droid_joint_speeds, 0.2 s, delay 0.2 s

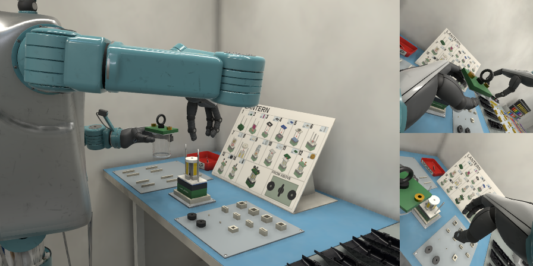R joints 89 28 -85 118 49 -85 76, 465 -41 232, 1 1 -100, 97 23 1, 48, tips 15 15 124, 24 78 125, 6 78 125. L joints -3 43 -26 122 114 -4 8, 407 99 199, 18 -98 0, -98 -18 0, 47, tips 15 -15 124, 24 -78 125, 6 -78 125. Torso joints 341. Base. Camera -90 -911 455, 52 83 -21, 85 -53 1

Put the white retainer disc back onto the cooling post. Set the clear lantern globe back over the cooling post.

[0.00, 0.01, 0.00, 0.00, 0.00, 0.00, 0.00, 0.49, 0.000, 0.000, 0.000, 0.000, 0.000, 0.000, 0.000, 0.000, 0.000, 0.57, -0.35, 0.01, -0.68, 0.11, -0.69, -0.03, 0.66, 0.000, 0.000, 0.000, 0.000, 0.000, 0.000, 0.000, 0.000, 0.000, 0.000, 0.000, 0.000, 0.00]
